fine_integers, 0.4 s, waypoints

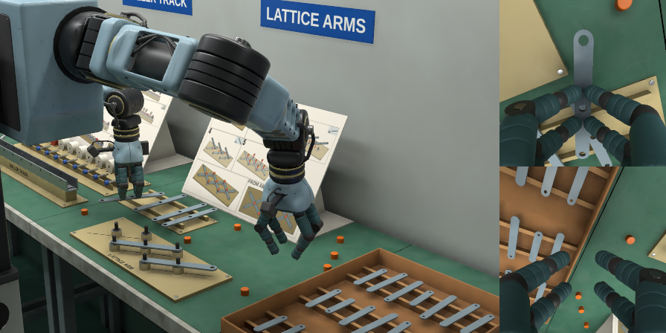R 326 -366 131, 13 6 -99, -38 93 1, 24, tips 18 -20 131, 19 20 131, -19 20 131, -19 -20 131. L 354 194 59, 1 0 -100, 39 92 1, 1, tips 19 9 129, 19 -9 129, -19 -9 129, -19 9 129. Base. Camera -491 -1167 662, 63 70 -32, 74 -67 1
32580,-36551,13085,-5782,29433,531,2408,1845,-2018,13104,1857,2010,13105,-1857,2001,13079,-1857,-1988,13071,35383,19375,5941,6313,30683,54,137,1865,896,12859,1857,-861,12870,-1857,-859,12876,-1857,894,12867,0,0,0

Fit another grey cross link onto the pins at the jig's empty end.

32554,-36532,13100,-5783,29429,532,2437,1861,-2049,13074,1857,2017,13100,-1857,2008,13074,-1857,-1993,13066,29247,13883,6817,11434,29251,25,0,1865,-508,12148,1857,1445,11543,-1857,1453,11469,-1857,-1514,11458,-10,3,0
